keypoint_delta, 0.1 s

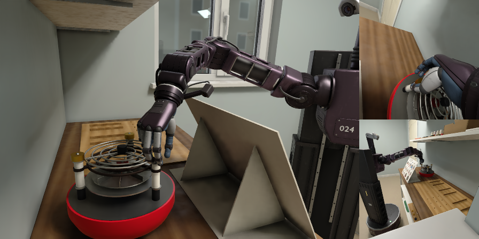R -32 198 450, 4 100 -2, -48 0 -88, 26, tips 12 20 105, 20 58 106, 5 58 105, -8 34 55, -18 33 50. Base. Camera 375, 1 25 97, 100 -2 0

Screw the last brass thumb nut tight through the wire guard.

R483501518498500495502500503t500501500i501499500m500500500r500501499l500500500 B500500500
